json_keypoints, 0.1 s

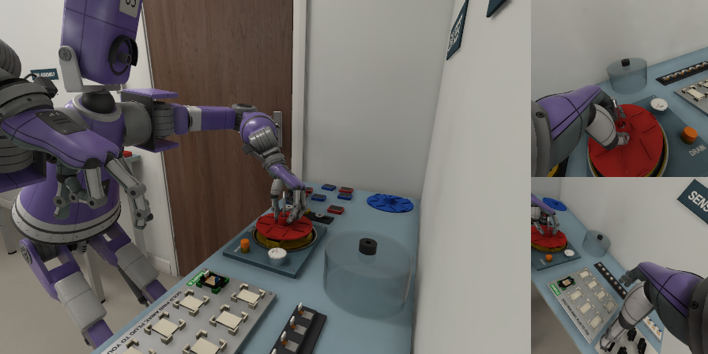R 447 -230 1034, -1 0 -100, 94 35 0, 96, tips 15 -12 123, 24 105 124, 6 106 125, -10 40 67. L 524 179 865, 2 -37 -93, -100 4 -4, 23, tips 15 -27 124, 24 -65 126, 6 -65 124, -10 -43 56. Base. Camera 802 -421 1193, -46 83 -31, 88 48 -2
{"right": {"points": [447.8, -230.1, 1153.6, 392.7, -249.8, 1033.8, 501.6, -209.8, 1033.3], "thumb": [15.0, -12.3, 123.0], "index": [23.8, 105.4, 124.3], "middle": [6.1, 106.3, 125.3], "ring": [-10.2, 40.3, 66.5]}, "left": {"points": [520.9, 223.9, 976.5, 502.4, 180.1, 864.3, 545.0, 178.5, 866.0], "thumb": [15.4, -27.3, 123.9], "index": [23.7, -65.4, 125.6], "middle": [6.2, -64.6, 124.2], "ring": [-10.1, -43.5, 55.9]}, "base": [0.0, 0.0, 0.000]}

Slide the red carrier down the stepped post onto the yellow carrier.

{"right": {"points": [447.7, -230.3, 1153.4, 392.6, -250.0, 1033.7, 501.5, -210.0, 1033.1], "thumb": [14.9, -12.0, 123.1], "index": [23.1, 105.6, 124.3], "middle": [5.9, 106.3, 125.3], "ring": [-10.2, 40.3, 66.4]}, "left": {"points": [520.9, 223.9, 977.5, 509.5, 179.8, 865.5, 537.9, 178.8, 866.7], "thumb": [15.4, -31.3, 122.9], "index": [23.7, -62.4, 124.6], "middle": [6.2, -63.6, 123.2], "ring": [-10.1, -43.6, 55.9]}}
